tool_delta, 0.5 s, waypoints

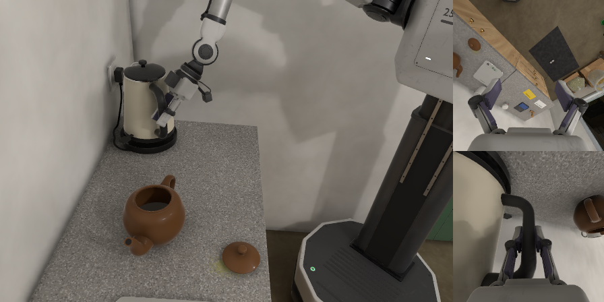R -145 530 844, -52 77 -37, 53 -5 -85, 22. L 349 210 230, 0 100 0, 69 0 -73, 96. Camera 1477, 4 60 80, 100 -7 0

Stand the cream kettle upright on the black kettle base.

R510499516503499497478 L500501500500500500500
